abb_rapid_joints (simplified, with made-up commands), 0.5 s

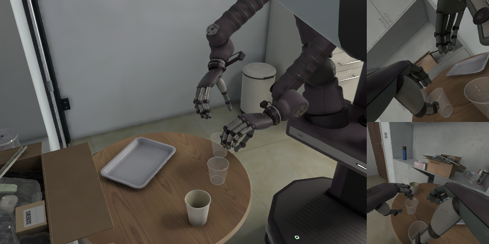R joints -22 -4 -49 120 51 38 -68, 464 -307 878, 13 50 -85, 98 8 19, 98, tips 15 -15 140, 21 98 141, 4 99 140, -12 100 136, -27 102 121. L joints -91 61 -38 114 60 -39 -12, 513 -199 816, 62 -16 -77, -75 19 -64, 48, tips 15 -11 140, 21 -73 140, 4 -74 140, -12 -74 136, -27 -77 121. Torso joints 369. Camera 1219 451 1528, -52 -66 -55, -78 63 -2
T_ROB_R: MoveAbsJ [-21.7,-3.9,-48.8,120.1,50.5,38.3,-67.7], v10, fine, tool0;
T_ROB_R: g_MoveTo 98.2;
T_ROB_R: Set_thumb [14.8,-14.7,139.8];
T_ROB_R: Set_index [20.9,98.0,140.7];
T_ROB_R: Set_middle [4.0,98.9,140.3];
T_ROB_R: Set_ring [-12.5,99.6,135.9];
T_ROB_R: Set_little [-27.5,101.8,120.7];
T_ROB_L: MoveAbsJ [-91.0,60.9,-38.2,114.2,60.1,-38.7,-12.4], v10, fine, tool0;
T_ROB_L: g_MoveTo 47.9;
T_ROB_L: Set_thumb [15.1,-10.6,139.6];
T_ROB_L: Set_index [20.9,-73.3,140.5];
T_ROB_L: Set_middle [4.1,-73.8,140.3];
T_ROB_L: Set_ring [-12.5,-74.1,136.0];
T_ROB_L: Set_little [-27.3,-77.1,120.5];
Set_torso [368.6];

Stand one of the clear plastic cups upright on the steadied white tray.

T_ROB_R: MoveAbsJ [-15.9,11.2,-52.1,120.6,71.1,45.4,-91.3], v150, fine, tool0;
T_ROB_R: Set_thumb [14.9,-14.8,139.8];
T_ROB_R: Set_index [20.9,97.9,140.7];
T_ROB_R: Set_middle [4.0,99.4,140.5];
T_ROB_R: Set_ring [-12.5,100.0,136.0];
T_ROB_R: Set_little [-27.5,101.8,120.5];
T_ROB_L: MoveAbsJ [-90.6,62.1,-37.3,113.8,59.9,-39.7,-11.6], v20, fine, tool0;
T_ROB_L: g_MoveTo 48.0;
T_ROB_L: Set_thumb [15.2,-10.4,139.6];
T_ROB_L: Set_index [20.9,-72.5,140.6];
T_ROB_L: Set_ring [-12.5,-74.0,136.0];
T_ROB_L: Set_little [-27.3,-76.9,120.5];
